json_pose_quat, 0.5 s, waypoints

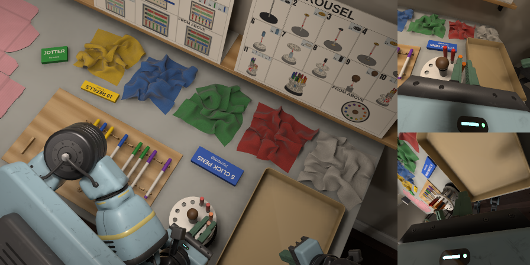R 625 -159 170, -10 51 -86, -11 -86 -50, 0. L 526 7 172, 84 22 -49, 26 -97 2, 10. Base. Camera 380 -150 1163, 25 33 -91, 80 -60 0
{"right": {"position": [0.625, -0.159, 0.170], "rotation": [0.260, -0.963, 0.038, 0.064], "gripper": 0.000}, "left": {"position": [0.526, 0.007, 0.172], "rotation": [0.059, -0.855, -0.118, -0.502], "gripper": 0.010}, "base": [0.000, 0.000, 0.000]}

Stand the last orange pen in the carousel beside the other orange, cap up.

{"right": {"position": [0.626, -0.159, 0.169]}, "left": {"position": [0.526, 0.006, 0.166], "gripper": 0.025}}
